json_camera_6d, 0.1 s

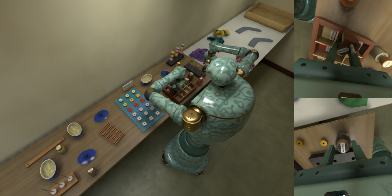R 582 -325 1493, -2 57 82, 69 60 -40, 48. L 234 -71 1294, -2 58 82, -80 -50 33, 32. Base. Camera 1958, 2 -58 -82
{"right": {"position": [0.582, -0.325, 1.493], "rotation": [0.722, -0.559, 0.408, 0.692, 0.599, -0.403], "gripper": 0.048}, "left": {"position": [0.234, -0.071, 1.294], "rotation": [-0.600, 0.646, -0.472, -0.800, -0.499, 0.335], "gripper": 0.032}, "base": [0.000, 0.000, 0.000]}

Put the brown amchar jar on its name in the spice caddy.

{"right": {"position": [0.582, -0.326, 1.493], "rotation": [0.722, -0.559, 0.407, 0.692, 0.600, -0.402], "gripper": 0.048}, "left": {"position": [0.234, -0.071, 1.294], "rotation": [-0.601, 0.646, -0.472, -0.799, -0.499, 0.335], "gripper": 0.048}, "base": [0.000, 0.000, 0.000]}
